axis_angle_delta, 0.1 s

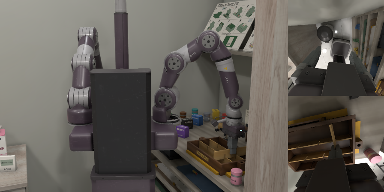R -17 -467 70, -1 1 -100, -94 -34 1, 3. L 430 162 133, 0 0 -100, 0 -100 0, 94. Base. Camera -1270 -67 605, 97 -2 -22, -2 -100 -1

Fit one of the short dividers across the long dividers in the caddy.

right position: 0.0 0.0 -0.4; gripper: 0.0
left position: 0.0 0.0 0.0; rotation: -0.74 0.67 -0.01 0.1
base: 0.0 0.0 0.0
